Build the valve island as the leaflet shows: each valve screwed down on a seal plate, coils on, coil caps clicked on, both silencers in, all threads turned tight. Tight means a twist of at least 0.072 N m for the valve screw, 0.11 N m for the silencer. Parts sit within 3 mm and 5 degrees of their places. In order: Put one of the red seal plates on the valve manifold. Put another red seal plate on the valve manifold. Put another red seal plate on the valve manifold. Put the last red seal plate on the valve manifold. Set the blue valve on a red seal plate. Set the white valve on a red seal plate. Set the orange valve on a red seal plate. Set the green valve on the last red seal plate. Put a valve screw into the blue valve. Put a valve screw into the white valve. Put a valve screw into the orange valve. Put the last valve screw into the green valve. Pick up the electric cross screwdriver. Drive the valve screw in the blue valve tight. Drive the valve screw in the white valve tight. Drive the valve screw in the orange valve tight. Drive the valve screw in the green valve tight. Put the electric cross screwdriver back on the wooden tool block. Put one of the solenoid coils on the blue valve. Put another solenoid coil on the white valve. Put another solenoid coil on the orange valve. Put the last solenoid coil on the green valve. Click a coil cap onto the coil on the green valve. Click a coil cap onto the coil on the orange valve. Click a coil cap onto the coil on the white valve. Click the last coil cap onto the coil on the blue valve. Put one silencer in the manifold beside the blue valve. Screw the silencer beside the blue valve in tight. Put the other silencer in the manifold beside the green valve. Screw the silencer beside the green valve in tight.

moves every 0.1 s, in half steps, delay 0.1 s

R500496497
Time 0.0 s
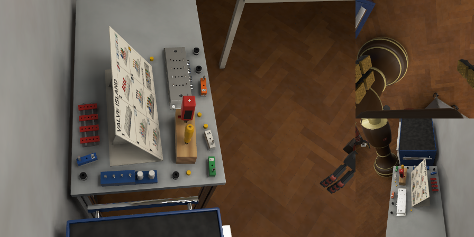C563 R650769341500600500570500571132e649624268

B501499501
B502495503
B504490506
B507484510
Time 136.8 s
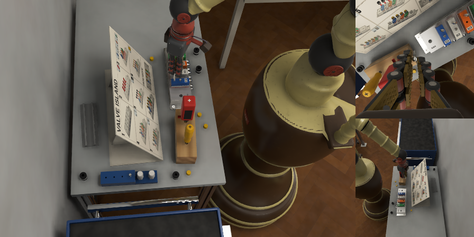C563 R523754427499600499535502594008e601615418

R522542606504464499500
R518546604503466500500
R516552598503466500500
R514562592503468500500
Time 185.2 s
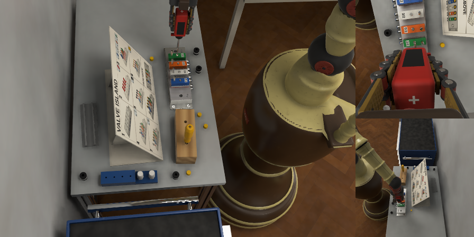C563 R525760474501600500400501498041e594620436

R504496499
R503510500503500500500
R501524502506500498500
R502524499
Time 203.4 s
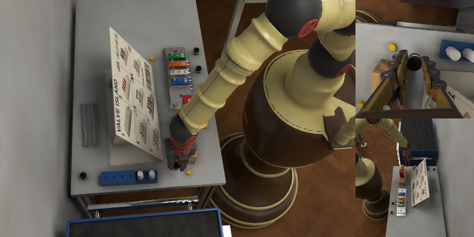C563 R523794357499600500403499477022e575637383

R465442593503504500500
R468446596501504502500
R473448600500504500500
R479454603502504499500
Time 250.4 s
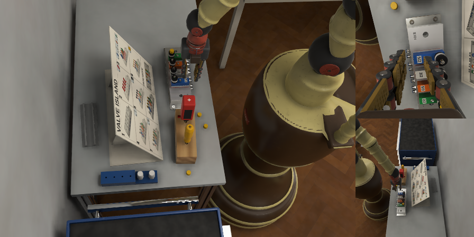C563 R538787438500600500400500499031e588626425

R540554423498506501500
R537558431497506500500
R530558445
R519548466
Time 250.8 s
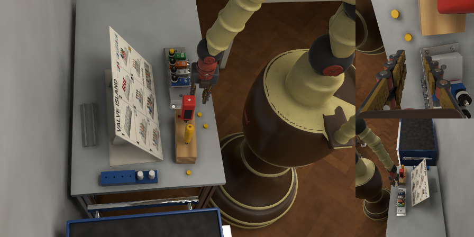C563 R547800420500600500400500503031e581633417

R510534487498502501500
R502516499
hold
hold
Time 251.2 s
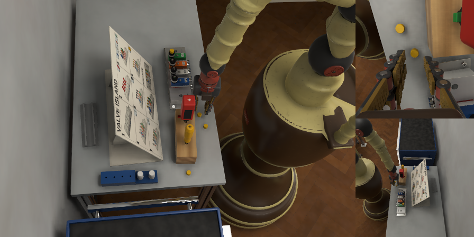C563 R548807417500600500400500504031e577637416

hold
hold
hold
R501498502
hold
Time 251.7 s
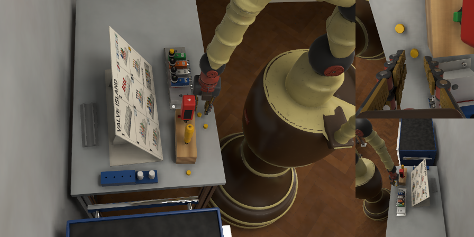C563 R548807417500600500400500504031e577637416

R503498503
hold
R501498502
hold
R501512502
R501534502502500499500
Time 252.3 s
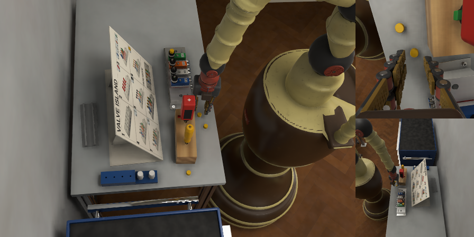C563 R548807417500600500400500504031e576638416

R503544503
R501534502
R503518500
R503504500
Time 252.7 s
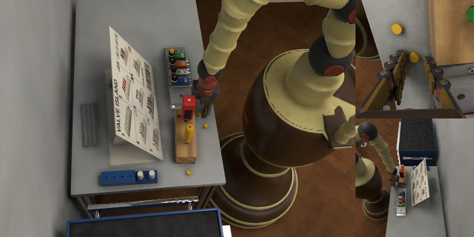C563 R548815417501600500400501504031e571643416

hold
hold
R501498502500500500482
hold
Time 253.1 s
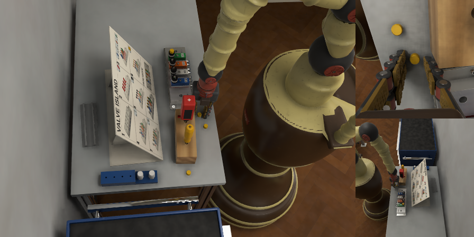C563 R549816417500600500400500504031e570644416

hold
hold
hold
hold
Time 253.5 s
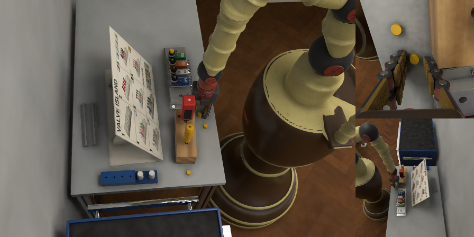C563 R549816417501600500400501504023e570644416

hold
hold
hold
R501498502500500500495
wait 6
R501480502498500501490
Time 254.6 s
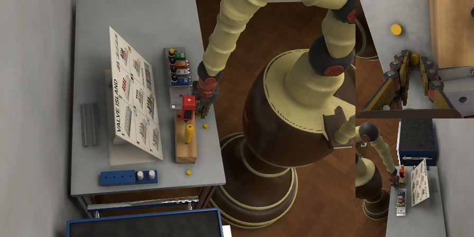C563 R549816417501600500400501504016e570644416

R499462506
R491438520500498500500
R484426537502496499500
R469422554500496500500
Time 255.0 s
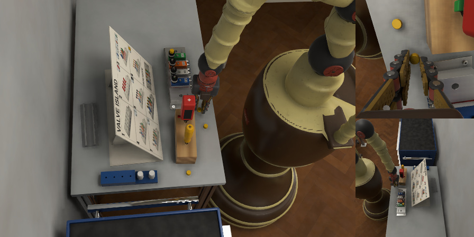C563 R546804421500600500400500502016e578635418

R462430567500494500500
R457440577502494499500
R455448581502494499500
R455454584502494499500
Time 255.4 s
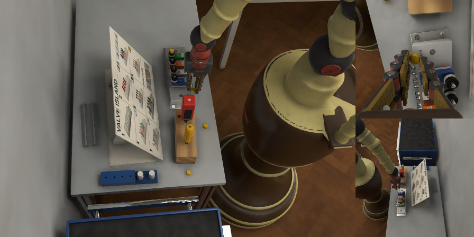C563 R539793434500600500400500499016e583630424

R455458586502492499500
R453466588502492499500
R452474589503494500500
R453486585503494500500
